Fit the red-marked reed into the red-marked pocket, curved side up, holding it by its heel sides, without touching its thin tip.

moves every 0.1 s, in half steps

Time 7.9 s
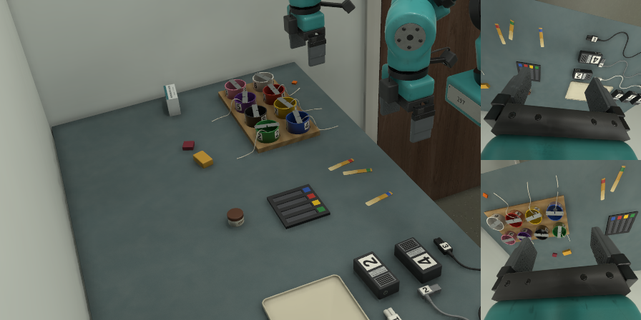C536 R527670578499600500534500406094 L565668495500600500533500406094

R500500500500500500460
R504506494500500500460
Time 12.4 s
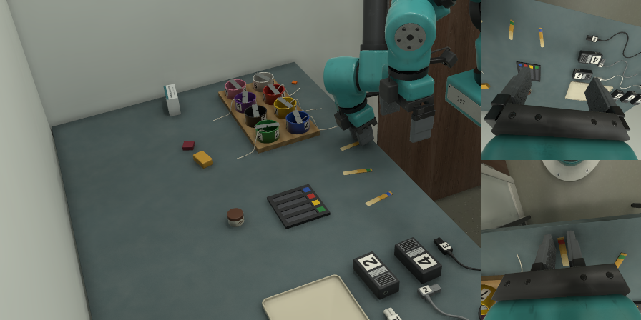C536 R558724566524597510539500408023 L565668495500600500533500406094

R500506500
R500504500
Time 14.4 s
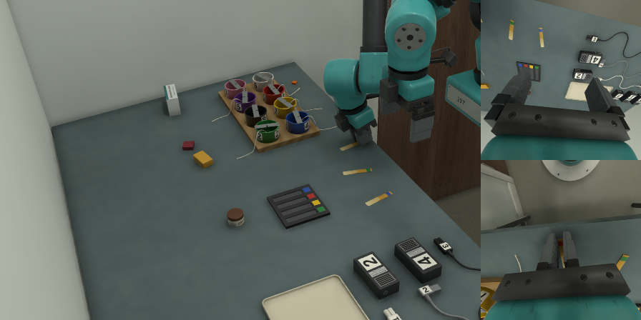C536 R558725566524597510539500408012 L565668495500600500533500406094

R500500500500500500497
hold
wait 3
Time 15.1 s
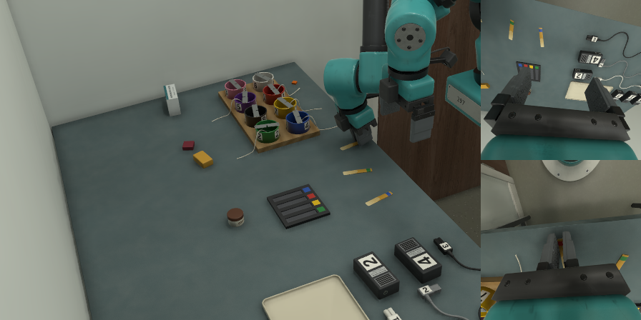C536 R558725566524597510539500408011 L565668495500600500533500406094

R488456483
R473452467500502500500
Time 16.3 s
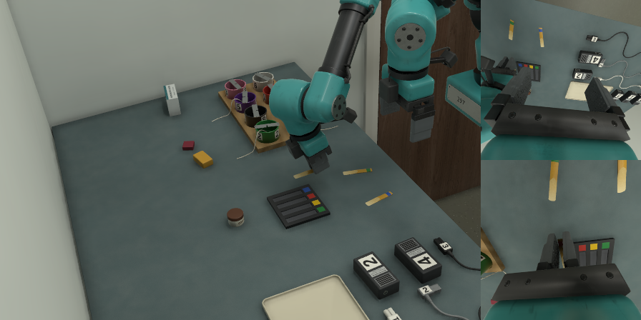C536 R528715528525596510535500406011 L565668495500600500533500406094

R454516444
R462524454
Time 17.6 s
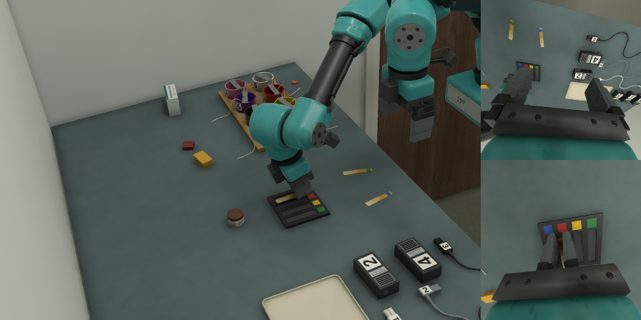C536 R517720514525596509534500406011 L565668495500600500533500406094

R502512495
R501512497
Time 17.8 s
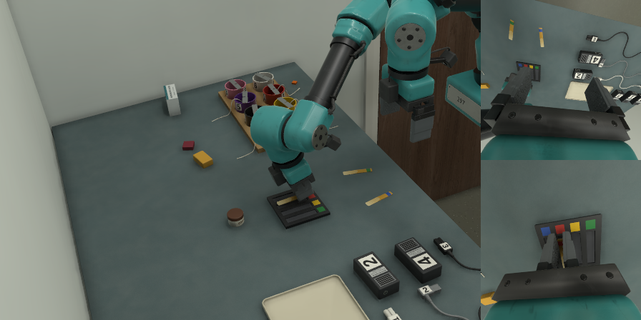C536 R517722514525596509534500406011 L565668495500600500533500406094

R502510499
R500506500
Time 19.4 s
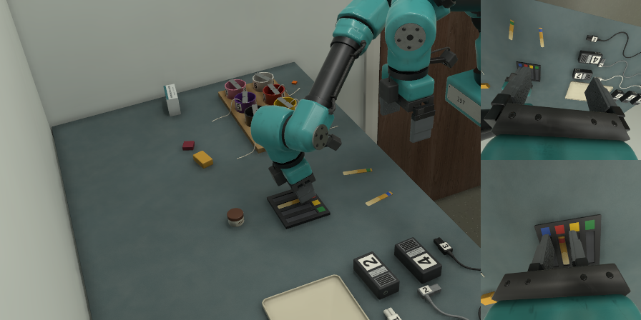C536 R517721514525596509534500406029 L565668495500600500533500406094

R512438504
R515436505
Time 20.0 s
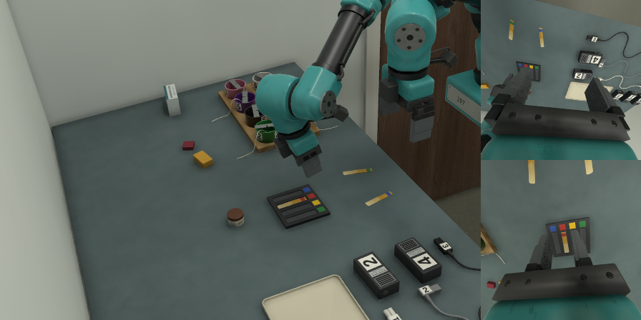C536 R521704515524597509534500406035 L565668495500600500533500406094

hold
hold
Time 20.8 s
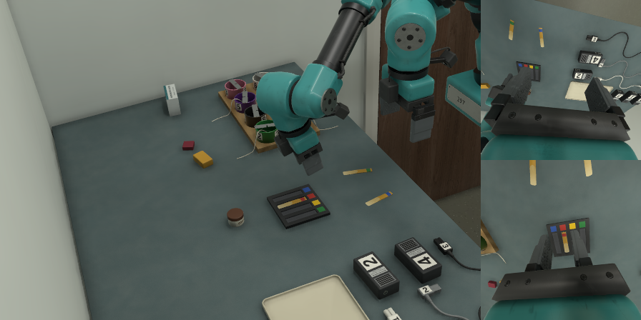C536 R522703515525596509534500406035 L565668495500600500533500406094

done
